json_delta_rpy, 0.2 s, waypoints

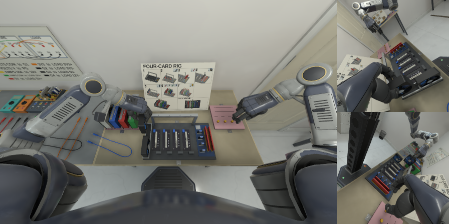R 346 -333 206, 1 0 -100, -18 98 0, 38, tips 15 20 124, 24 73 126, 7 73 126, -10 40 66, -21 39 60. L 361 124 186, 0 0 -100, -6 100 0, 20, tips 15 -30 124, 24 -65 125, 7 -65 125, -10 -42 56, -22 -41 51. Base. Head 0 57. Camera 103 -1 645, 54 0 -84, 0 -100 0

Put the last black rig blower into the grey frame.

{"right": {"position": {"x": -0.2, "y": 0.1, "z": 0.0}, "grip": 0.40, "thumb": {"thumb_x": 0.1, "thumb_y": 0.1, "thumb_z": 0.0}, "ring": {"ring_x": -0.1, "ring_y": -0.3, "ring_z": -0.4}, "little": {"little_x": -0.5, "little_y": -0.1, "little_z": -0.4}}, "left": {"position": {"x": -0.9, "y": -8.5, "z": -36.4}, "rotation": {"roll": 0.0, "pitch": 0.1, "yaw": -3.5}, "grip": 0.05, "thumb": {"thumb_x": 2.1, "thumb_y": -19.1, "thumb_z": -6.1}, "index": {"index_x": -1.6, "index_y": 9.6, "index_z": -3.0}, "middle": {"middle_x": -0.6, "middle_y": 9.7, "middle_z": -3.8}, "ring": {"ring_x": -0.5, "ring_y": 0.5, "ring_z": 0.6}, "little": {"little_x": 0.4, "little_y": 0.0, "little_z": -0.1}}, "base": {"forward": 0.0, "left": 0.1, "turn_left": 0.0}, "head": {"pan": -0.1, "tilt": -0.1}}
